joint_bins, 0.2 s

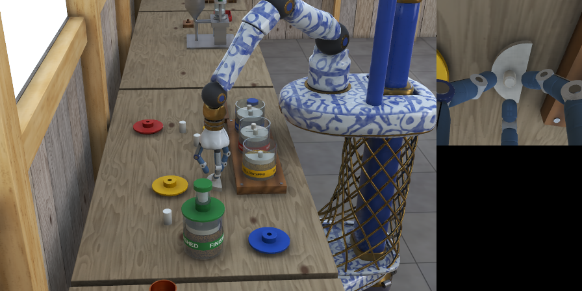R joints -43 53 -5 88 7 39 -127, 467 330 829, 0 0 -100, -95 32 0, 32, tips 0 -24 146, 21 12 146, -20 12 146. Torso joints 577. Base. Camera 528 1893 1749, -4 -88 -47, -100 5 0

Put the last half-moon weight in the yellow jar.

128 135 128 125 127 125 129 56 128 128 128 128 128 128 128 128 128 128 128 128 128
